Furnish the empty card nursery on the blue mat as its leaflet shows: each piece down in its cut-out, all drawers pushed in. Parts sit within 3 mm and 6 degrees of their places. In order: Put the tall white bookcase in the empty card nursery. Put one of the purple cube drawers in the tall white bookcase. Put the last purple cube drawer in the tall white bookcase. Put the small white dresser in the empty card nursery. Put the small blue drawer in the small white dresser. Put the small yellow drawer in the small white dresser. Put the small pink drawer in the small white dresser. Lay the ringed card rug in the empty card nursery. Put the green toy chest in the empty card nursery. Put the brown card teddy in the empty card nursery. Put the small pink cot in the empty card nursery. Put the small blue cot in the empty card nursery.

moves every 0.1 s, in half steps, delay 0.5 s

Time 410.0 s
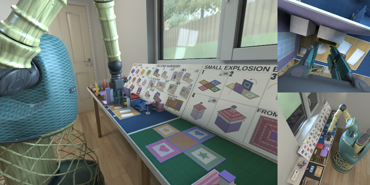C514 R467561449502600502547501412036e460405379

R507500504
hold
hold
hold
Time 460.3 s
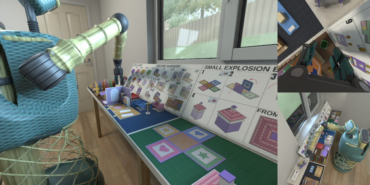C514 R449555577500600500591500458052e473443473

hold
hold
hold
hold
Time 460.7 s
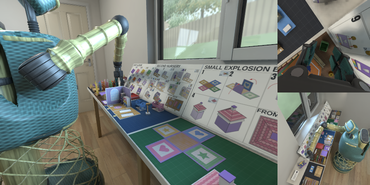C514 R449558577500600500591500458052e473443473

R498508499500498500483
R496518499
R496520499
R498516499
R500512500
R500508500
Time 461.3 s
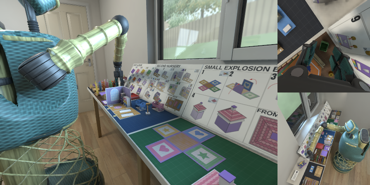C514 R449559577500600501591500458047e473444474

hold
hold
hold
R500500500500500500488
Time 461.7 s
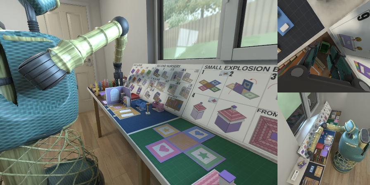C514 R449563577500600500591500458034e473445475

hold
hold
hold
R498494499500500500495
R498486499
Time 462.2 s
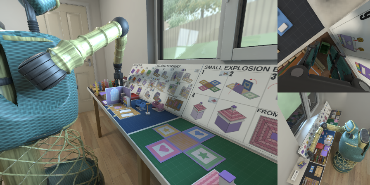C514 R449563577500600500591500458035e473446475

R500478500
R500472500
R500478500
R500490500
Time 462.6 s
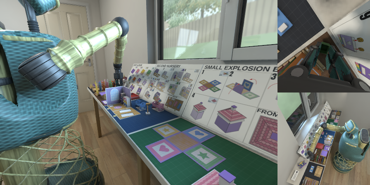C514 R449563577500600500591500458025e473445475

hold
hold
hold
R500484500e504496493
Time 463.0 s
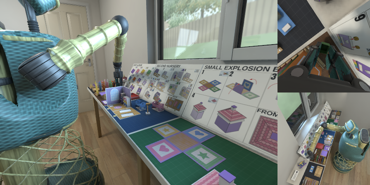C514 R449558577500600501591500458025e472443474

R500466500e505488487
R501446498e500476483
R499432497e496468480
R500422500e495466479
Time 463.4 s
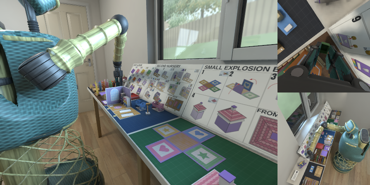C514 R449557577500600500591500458025e472443474

R500420500e493468478
R500418500e493468478
R500422500e494470481
R500438500e494476485
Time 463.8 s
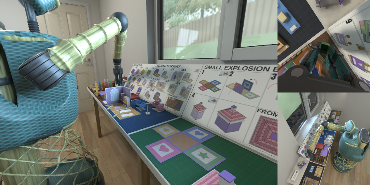C514 R449547577500600501591500458025e472438470

R498462499e495486490
R499482502e495494496
hold
hold
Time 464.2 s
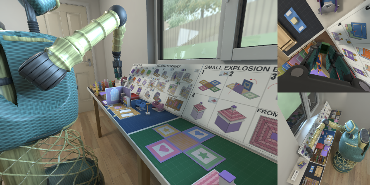C514 R449529577500600501591500458025e471430465

R500500500
R501500498
B500500491
B500500476
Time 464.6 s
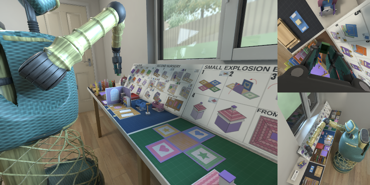C514 R449524577500600500591500458025e470429464

R503498499 B500500459
R503498497 B500500446
B500500437
R501500498 B500500434
B500500436
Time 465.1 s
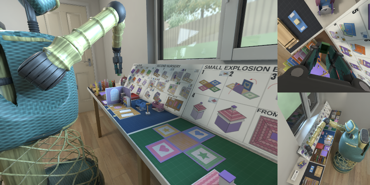C514 R454524574500600500589500455025e471428460

B500500443
B500500456
B500500472
R499500504 B500500488
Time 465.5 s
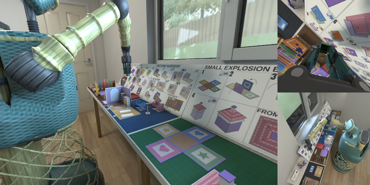C514 R484524551500600501579501438025e477429439

R496500505
hold
R500498500501500498500
hold
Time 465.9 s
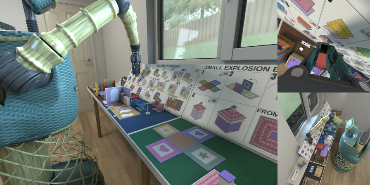C514 R497524536500600501571501430025e479429423

R500500500
hold
hold
hold
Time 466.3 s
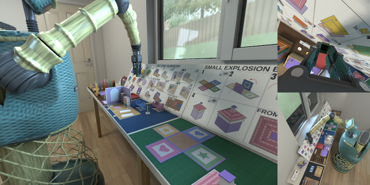C514 R498524536500600501571500429025e478428423

R491500484500494500500
R482500466500486500500
R473500444500476500500
R465500431500470500500e514478435
R460502421499466502500e517480426
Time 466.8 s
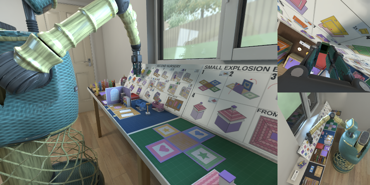C514 R497524536501600501571500430025e478428423

R457502417499464502500e515482425
R457502417497464501500e513484424
R457502417497466501500e511486425
R457502417499464502500e511488425
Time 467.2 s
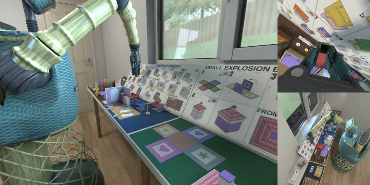C514 R493524527501600501580500440025e479424413

R457500417499464502500e511492425
R457500415497464501500e509496425
R457504415497464501500e508498427
R457504417497464501500e508500427
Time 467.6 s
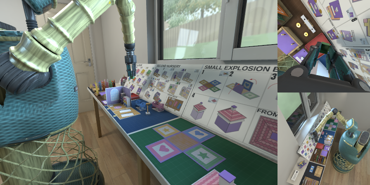C514 R484525510501600501593500463025e482420396

R457502417497464501500e506502428
R457502417497464501500e505506425
R457502417499464502500e505508425
R457502417499464502500e503508425
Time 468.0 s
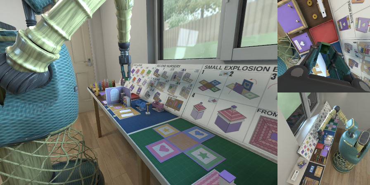C514 R474525491501600502599499489025e484418379

R458506418497466501500e503512429
R461526423498468499500e507520443
R466550433498470499500e515524463
R478576459497482501500e523528500
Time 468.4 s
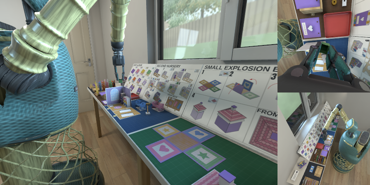C514 R465526473500600501599499517025e485418363

R490592486499492502500e531532532
R495598502e534534554
R496592507e530532561
R493568508e520524551
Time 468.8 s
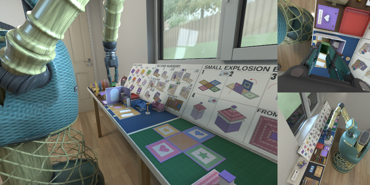C514 R456530456501600501591499541025e486422350

R494542511e512516540
R494522511e507508528
R497512509e504506518
hold
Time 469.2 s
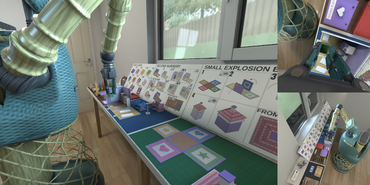C514 R454553453500600501588500547025e493429360

hold
hold
hold
hold
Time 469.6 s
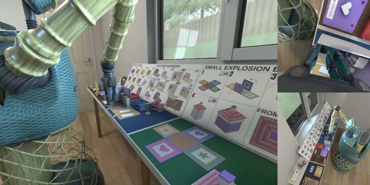C514 R453559455500600501588500547025e495432367

hold
hold
R499502502
R498506506
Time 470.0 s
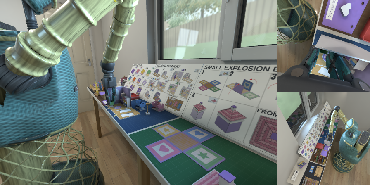C514 R453559455500600501589499547025e495432367

R497508508
R497508509498502499500
R497506508
R497506508
R498504506
R499504502
R500504500
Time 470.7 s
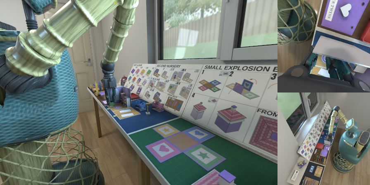C514 R452561457500600500589500546025e495432370

R500506500
R500506500
R500506500
R500506500
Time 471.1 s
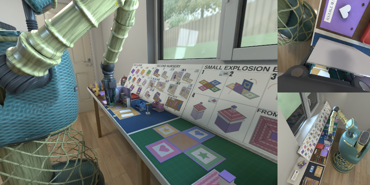C514 R452562458500600500589500546025e496432372

hold
R500500500
hold
hold
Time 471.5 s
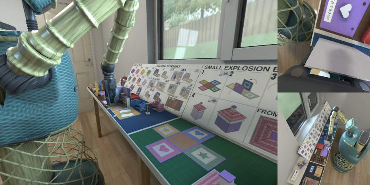C514 R452563458500600500589500546025e496433373

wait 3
R500500500500500500510
R500500500500500500509
hold
hold
R498498499
R498494499
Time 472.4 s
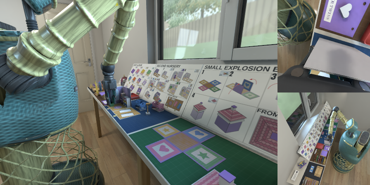C514 R452563458500600500589500546025e496433373

R500488500
R503482499
R504478495
R503476491
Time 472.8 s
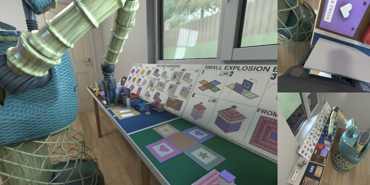C514 R452563458500600500589500546034e496433373

R504478489
R505484491
R504490495
hold
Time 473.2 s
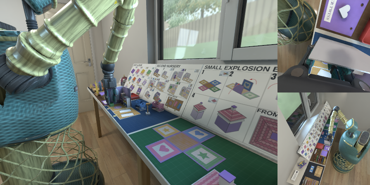C514 R452559457500600500589500546034e495431370

hold
R500500500
hold
hold
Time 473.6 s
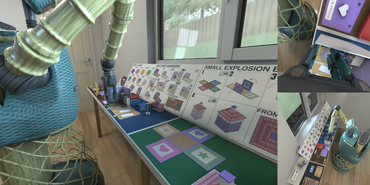C514 R453556455500600500589500546034e493429365

R500480500500500500517e499498485
R500458500e491490471
R500434500e480476461
R503418499e473472450
R519416488500504500500e475478432
R541428472500508500500e477490418
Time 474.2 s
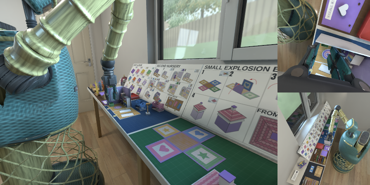C514 R453554455500600500589500546035e493429364

R564460456499510502500e488508413
R579492449499514502500e495524416
R585510445500516500500e498530421
R585514445498514499500e498532425
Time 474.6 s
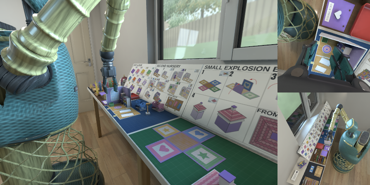C514 R456536453501600501590499544051e488424353

R585512445498514499500e494532430
R585514445499516497500e492530432
R585514443501516498500
R585516443500514500500
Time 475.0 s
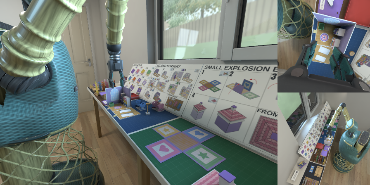C514 R471533443500600501593500536051e486428334

R585516445498514499500
R582522446499514497500e496530456
R571540453499512497500e505536468
R557560463499510497500e513536481
